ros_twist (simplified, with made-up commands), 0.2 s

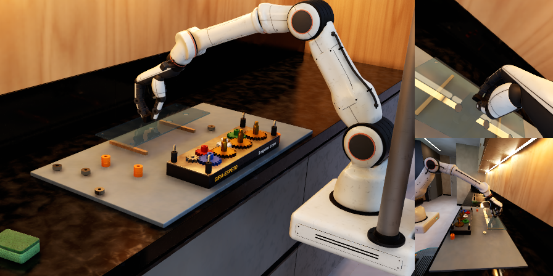R 799 -4 94, 1 0 -100, 100 0 1, 8, tips 22 52 176, 34 81 178, 9 81 178, -14 58 80, -31 59 73. Base. Camera -362 1471 736, 50 -79 -36, -83 -55 5

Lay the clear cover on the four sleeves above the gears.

twist: {linear: {x: -0.200, y: 0.002, z: 0.151}, angular: {x: 0.00, y: 0.00, z: 0.00}}
gripper: {position: 0.000}
thumb: {thumb_x: 0.000, thumb_y: 0.000, thumb_z: 0.000}
index: {index_x: 0.000, index_y: 0.000, index_z: 0.000}
middle: {middle_x: 0.000, middle_y: 0.000, middle_z: 0.000}
ring: {ring_x: 0.002, ring_y: 0.008, ring_z: -0.001}
little: {little_x: -0.002, little_y: 0.005, little_z: -0.003}
cmd_vel: {linear: {x: 0.000, y: 0.000}, angular: {z: 0.00}}
